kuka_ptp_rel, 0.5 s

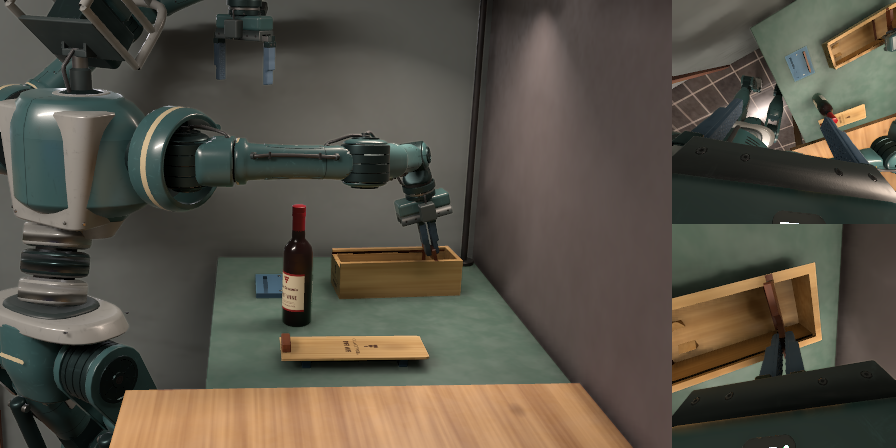R joints 91 57 -100 71 -100 75 -25, 567 -462 939, 18 -19 -97, 65 -72 26, 6. L joints 134 -12 -84 54 129 -110 76, 347 -123 1295, 0 0 -100, 0 -100 0, 110. Torso joints 405. Base. Camera -1060 -1216 1486, 82 50 -27, 53 -85 3

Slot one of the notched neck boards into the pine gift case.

R: PTP_REL {A1 -2.00, A2 -5.14, A3 2.62, A4 -14.44, A5 10.27, A6 5.70, A7 -11.29}
R: GRIP(0.4)
L: PTP_REL {A1 0.03, A2 0.06, A3 0.03, A4 0.13, A5 0.03, A6 0.03, A7 0.08}
